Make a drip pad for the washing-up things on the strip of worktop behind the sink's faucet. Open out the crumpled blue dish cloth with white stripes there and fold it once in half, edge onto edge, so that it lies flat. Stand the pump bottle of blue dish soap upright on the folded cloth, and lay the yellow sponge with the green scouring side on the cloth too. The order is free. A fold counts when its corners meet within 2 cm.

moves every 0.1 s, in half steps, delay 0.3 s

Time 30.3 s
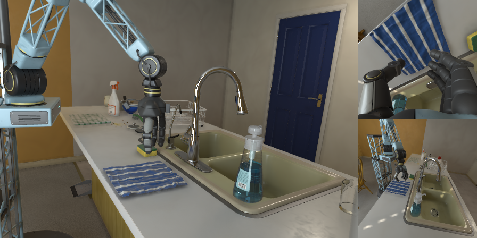C512 R482576478500600500522500598048t500462676i530534678m500533678r470535678e400429500

R522528513500550500500t500503499r500498499
R522528513499548498500t500507498i500496499m500496499r500496499
R524528513499548498500t500501500i500499500m500499500r500499500
R523528511500550500500t500501500
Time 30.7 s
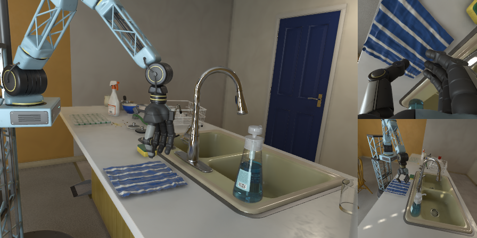C512 R486581480499600500551500586035t500469676i530528678m500527678r470528678e407433504

R521530510500550500500m500501500
R518532509500546500500m500501500
R511532508500530500500
R506534504
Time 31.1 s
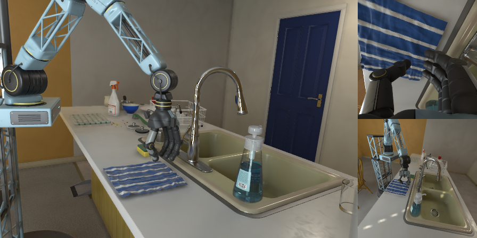C512 R491587483499600500578500562031t500471675i530526678m500526678r470526678e414437509

R504534503
R503534501
R501530502
R500526500
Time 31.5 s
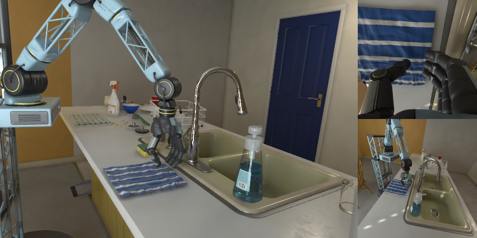C512 R493594484499600500588501547032t500471675i530526678m500526678r470526678e419442510

R500516500
hold
Ri500501500
Rr500501500
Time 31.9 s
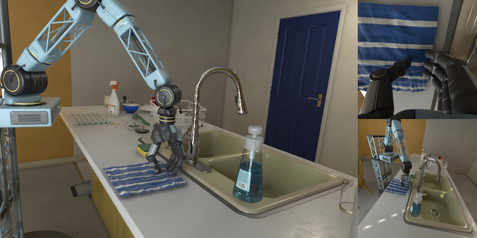C512 R494600484499600500588500548031t500471675i530526678m500526678r470526678e422444509

Ri500499500m500499500r500499500
Rt500504500i500496500m500496500r500496500
hold
Ri500496500m500496500r500496500
Rt500504500i500496500m500496500r500496500
Ri500496500m500496500r500496500
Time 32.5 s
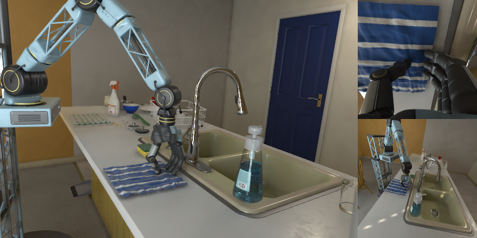C512 R494600484500600500588500548027t500474675i530523678m500524678r470523678e422444509

Rt500504501i500496501m500496501r500496501
Ri500496501m500496501r500496501
Rt500504500i500496500m500496500r500496500
Rt500505500i500495500m500495500r500495500
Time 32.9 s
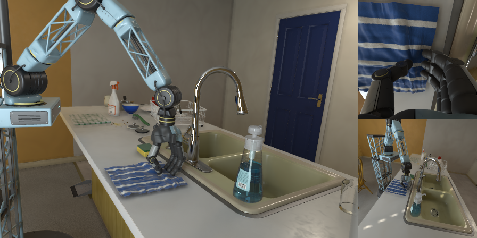C512 R494600484500600500588500548019t500477675i530519678m500519678r470519678e422444509

Rt500505500i500495500m500495500r500495500
Rt500505500i500495500m500495500r500495500
Rt500504500i500495500m500495500r500495500
Rt500504500i500495500m500495500r500495500
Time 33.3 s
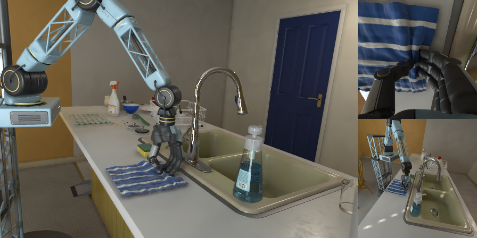C512 R494600484500600500588500548009t500482676i530514678m500514678r470514678e422444509

Rt500504500i500495500m500495500r500495500
Rt500504500i500495500m500495500r500495500
Rt500505500i500495500m500495500r500495500
Rt500503499i500499500m500498499r500499500
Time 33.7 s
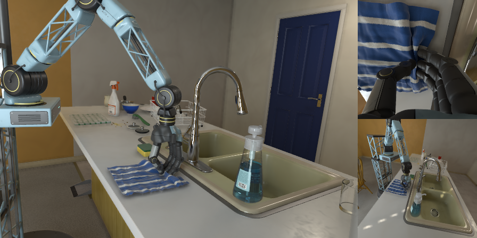C512 R494600484500600500588500548000t500486676i530508678m500509678r470508678e422444509

Rt500508497i500497499m500494498r500497499
Rt500513495i500495498m500491497r500495498
R498504501t500513494i500494497
R495496498i500496498m500490497r500496498
R491484496
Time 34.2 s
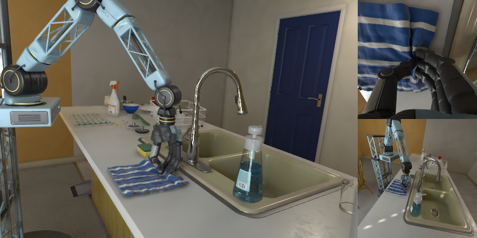C512 R494600484499600500588500548000t500486676i530503677m500509679r470503677e422444509

R484468490t500512495
R476458487
R464456482502500495500
R454460476504500491500
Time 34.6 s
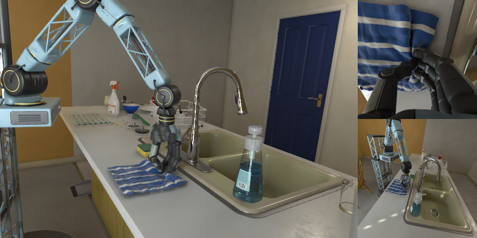C512 R492598483500600500588500548000t500488676i530499676m500510680r470499676e419442509

R444466468505500488500
R439476463508500489500
R441492467508500489500
R446508469506500490500
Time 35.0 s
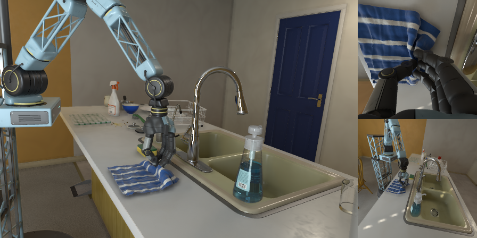C512 R484589479504600502588495548000t500488676i530499676m500511680r470499676e408433505

R451520473505500493500
R454528476504500494500
R454532476504500494500
R457532477504500494500
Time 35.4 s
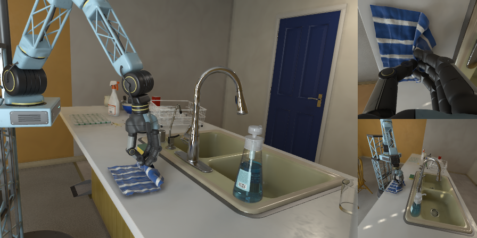C512 R473588473512599507587486547000t500489676i530499676m500511680r470499676e398430496

R463526480504500494500
R472518485
R485510492501500497500
hold
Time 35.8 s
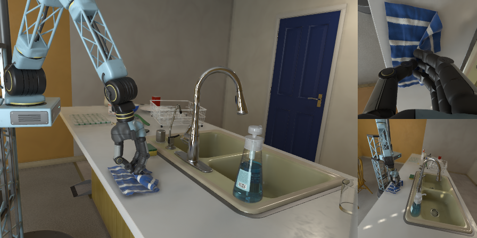C512 R464595468516598509586481547000t500489676i530499676m500511680r470499676e393431487

hold
hold
hold
R497498499t500507497i500504501m500493497r500504501
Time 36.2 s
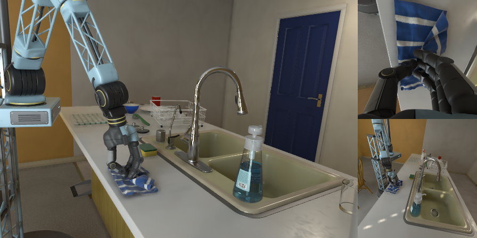C512 R461597466518598510586479547000t500489676i530499676m500511680r470499676e392432484

R496496497t500488501i500523504m500512500r500523504
R495496498t500467501i500540503m500529499r500540503
R495496498t500460501i500543502m500536499r500543502
R496496497
R496494497t500481499i500518499m500518499r500518499
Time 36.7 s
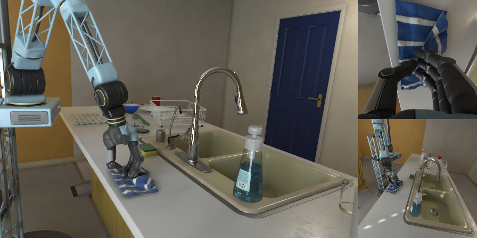C512 R461596466518598510586480547017t500480676i530518679m500520680r470517679e391431484

R494484496m500508499
R491472496t500496499
R491458496
R495452498501504502500
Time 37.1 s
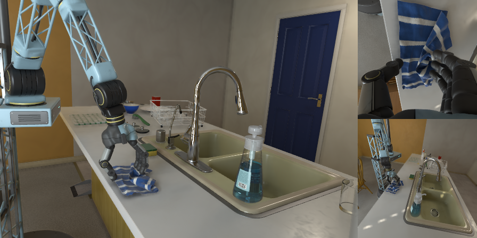C512 R460595466518598510586480547077t500449676i530549679m500549679r470549679e389430485

R503460505504524507500
R511472513505546511500
R519482520504560513500
R520488521504562513500
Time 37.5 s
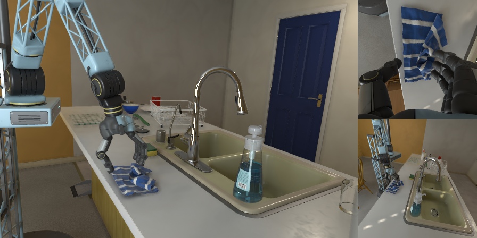C512 R458586465517598509589481541079t500447676i530550678m500550678r470550678e386425490

R521488523503562514500
R522488522502562513500
R523488524500564513500
R521490523499564512500
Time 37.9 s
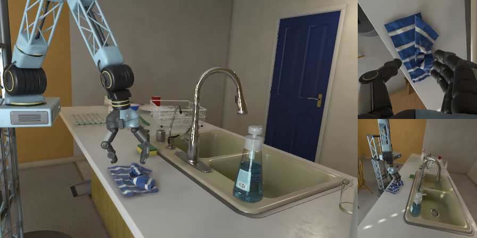C512 R462583469511599507599489498080t500447676i530550678m500550678r470550678e393424502

R522490522498564510500
R521490523498562510500
R519490520498554510500
R515492517497544508500
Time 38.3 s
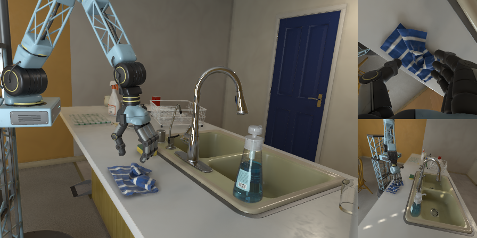C512 R467580475504600502586498448080t500447676i530550678m500550678r470550678e400425515

R509496509497526504500
hold
hold
R500500500
